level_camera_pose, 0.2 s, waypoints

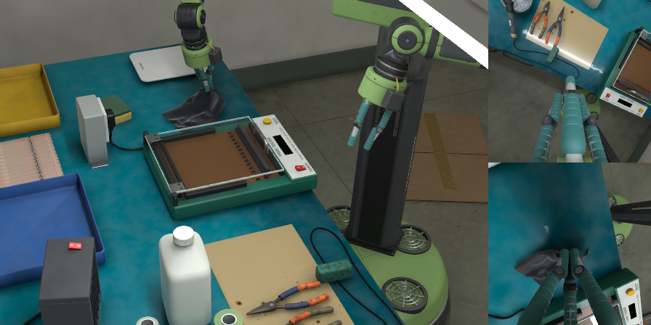R -79 1152 1868, 17 97 15, 84 -22 49, 4. L 250 936 1321, -32 93 -20, -92 -25 29, 30. Camera 1974, 1 60 80, 100 -2 0
R480788717517597515584478549004 L562734580468593480408475529030

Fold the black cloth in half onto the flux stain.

R480788717517597515584478549000
